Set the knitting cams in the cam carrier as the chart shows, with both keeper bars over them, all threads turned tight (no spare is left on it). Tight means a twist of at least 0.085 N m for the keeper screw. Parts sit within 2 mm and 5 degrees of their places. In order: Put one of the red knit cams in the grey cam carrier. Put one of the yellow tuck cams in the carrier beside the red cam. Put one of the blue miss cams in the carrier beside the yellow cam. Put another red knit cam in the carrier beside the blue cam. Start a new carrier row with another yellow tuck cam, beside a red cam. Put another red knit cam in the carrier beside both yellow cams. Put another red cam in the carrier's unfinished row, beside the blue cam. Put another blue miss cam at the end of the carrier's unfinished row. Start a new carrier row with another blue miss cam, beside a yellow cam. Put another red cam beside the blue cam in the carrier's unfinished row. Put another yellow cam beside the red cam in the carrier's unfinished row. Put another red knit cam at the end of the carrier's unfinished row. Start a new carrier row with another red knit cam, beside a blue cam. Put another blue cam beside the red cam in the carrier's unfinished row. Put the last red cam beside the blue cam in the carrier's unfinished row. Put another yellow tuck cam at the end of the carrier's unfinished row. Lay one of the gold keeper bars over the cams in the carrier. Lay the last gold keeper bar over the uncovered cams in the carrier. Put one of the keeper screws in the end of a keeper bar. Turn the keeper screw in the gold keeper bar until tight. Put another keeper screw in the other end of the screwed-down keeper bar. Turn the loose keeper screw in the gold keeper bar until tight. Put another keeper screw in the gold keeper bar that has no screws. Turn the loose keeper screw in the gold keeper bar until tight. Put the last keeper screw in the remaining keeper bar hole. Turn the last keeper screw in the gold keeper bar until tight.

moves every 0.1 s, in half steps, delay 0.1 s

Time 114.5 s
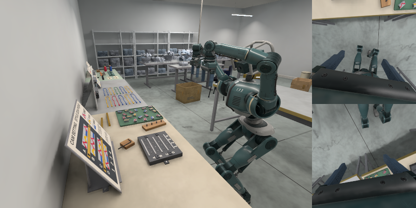C522 R582566568500600500508500400110e628534622 L581560483500600500490500600110e639524439

hold
R500496500 L500496500
R500488500e500488500 L500488500e500488500
R500476500e500474500 L500476500e500474500
R500466500e500464500 L500464500e500462500
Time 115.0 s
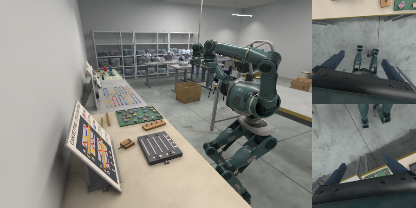C522 R582563568500600500508500400110e628531622 L581557483500600500490500600110e639521440

R500456500e500458500 L500456500e500460500
R500446500e499456496 L500448500e499458504
R500452500e499458497 L500452500e499460502
R500460500e500460500 L500458500e500460500
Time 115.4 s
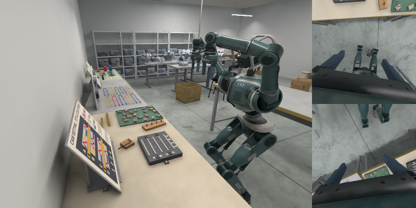C522 R582553568500600500508500400110e628524622 L581548483500600500490500600110e639514440

R500462500e500460500 L500460500e500460500
R500462500e500460500 L500462500e500460500
R500460500e500460500 L500462500e500460500
R500458500e500460500 L500460500e500460500
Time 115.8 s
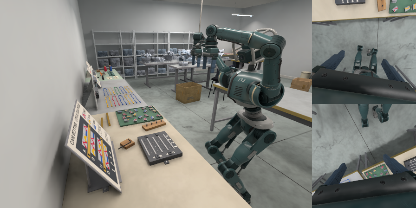C522 R582545568500600500508500400110e628515622 L581539483500600500490500600110e639506440

R500462500e499460502 L500462500e500460500
R500464500e499460502 L500462500e500460500
R499460502e500460500 L500458500e500460500
R500458500e500460500 L500460500e500460500
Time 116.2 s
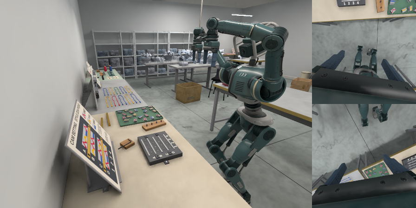C522 R582536568500600500508500400110e628506622 L581530483500600500490500600110e639497440

R500460500e500460500 L500462500e500460500
R500462500e500460500 L500460500e500460500
R500462500e500460500 L500460500e500460500
R500464500e499460502 L500466500e501460498
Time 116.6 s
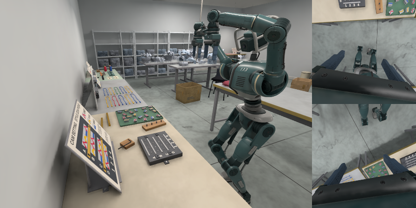C522 R582526568500600500508500400110e628495622 L581520483500600500490500600110e639486440

R500472500e501464504 L500474500e501462496
R500486500e501478504 L500484500e501476496
R500496500
hold
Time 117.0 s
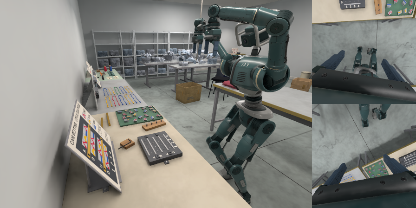C522 R582522568500600500508500400110e628490622 L581517483500600500490500600110e639480439

hold
hold
hold
B504500503
B512501507
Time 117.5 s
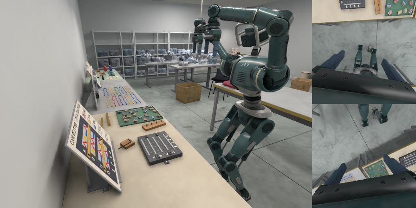C522 R582522568500600500508500400110e628490622 L581517483500600500490500600110e639481439

B522502513
B531504519
B540505524
B547505529
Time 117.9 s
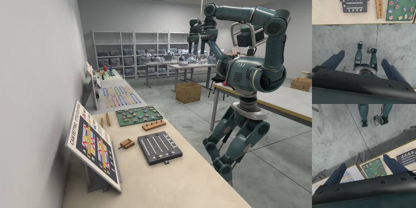C522 R570522561500600500513500401110e616490619 L573517477499600500486500599110e634481436

B553506533
B558507536
B563508539
B566509541
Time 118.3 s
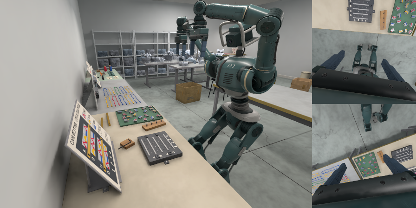C522 R543522544500600500523500403110e585490607 L555517461499600500476500597110e621481427

B568509542
B568509542
B567508542
B565508540
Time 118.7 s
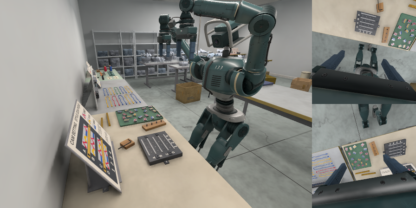C522 R512522520500600500535500406110e546490587 L534517438500600500463500593110e604481414

B562508538
B558507535
B552506532
B544505528
